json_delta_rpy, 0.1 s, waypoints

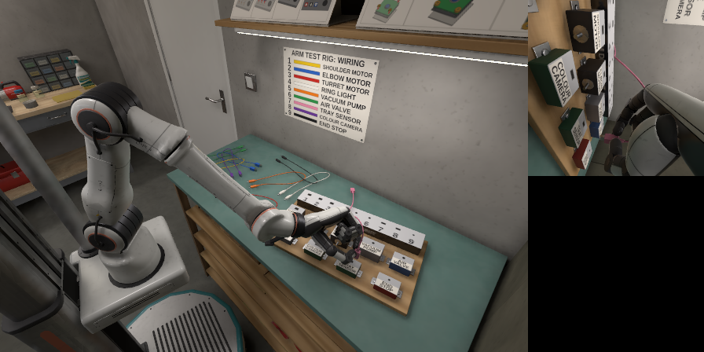R 611 -395 104, 36 -77 -52, 93 37 8, 0, tips 24 54 154, 28 81 157, 9 64 89, -14 61 79, -31 59 72. Base. Camera 187 -663 731, 38 70 -60, 85 -52 -7

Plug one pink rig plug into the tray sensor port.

{"arm": {"position": {"x": -0.5, "y": 0.5, "z": -5.6}, "rotation": {"roll": -0.1, "pitch": 0.1, "yaw": 0.1}, "thumb": {"thumb_x": 1.3, "thumb_y": 9.5, "thumb_z": -4.4}, "index": {"index_x": 0.2, "index_y": -10.9, "index_z": -5.4}, "middle": {"middle_x": 0.0, "middle_y": 0.5, "middle_z": -1.5}, "ring": {"ring_x": -1.0, "ring_y": 1.5, "ring_z": -1.5}, "little": {"little_x": 0.3, "little_y": 0.5, "little_z": -0.5}}, "base": {"forward": 0.5, "left": -0.2, "turn_left": 0.0}}
